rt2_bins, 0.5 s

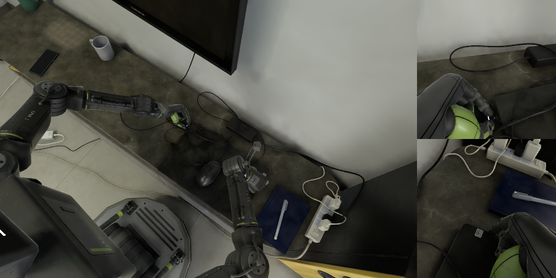R 575 -194 27, 32 24 -92, 11 -97 -21, 53, tips 15 2 125, 15 96 125, 6 44 74, -10 40 66, -21 39 59. L 551 159 17, -1 -63 -78, -98 -15 13, 0, tips 11 -38 123, 16 -56 124, 6 -45 63, -10 -43 56, -22 -42 51. Camera 257 -230 1029, 28 25 -93, 67 -74 0

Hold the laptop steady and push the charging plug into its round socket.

0 128 128 128 128 128 128 155 128 127 128 128 128 128 128 128 128 128 128 128 128 128 128 128 127 130 128 128 128 255 129 125 126 129 131 126 128 128 128 128 128 128 128 128 128
